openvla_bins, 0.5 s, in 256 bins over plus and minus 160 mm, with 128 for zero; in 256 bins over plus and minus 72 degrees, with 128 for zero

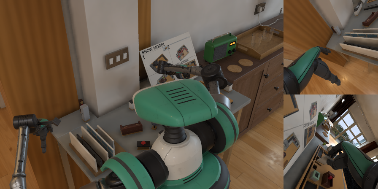R 256 -92 1721, 42 66 62, 71 -67 23, 3, tips 15 37 124, 24 55 125, 6 55 125, -10 42 56, -22 42 51. L -398 189 1213, 1 81 59, 8 59 -80, 96, tips 15 12 123, 24 -106 124, 6 -106 125, -10 -40 66, -21 -39 60. Base. Camera 1070, -1 -80 -59

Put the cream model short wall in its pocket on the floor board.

126 138 136 128 131 127 0 128 128 128 128 128 128 128 128 128 128 128 128 128 128 128 128 128 128 128 128 128 255 128 128 128 128 128 128 128 128 128 128 128 128 128 128 128 128 128 128
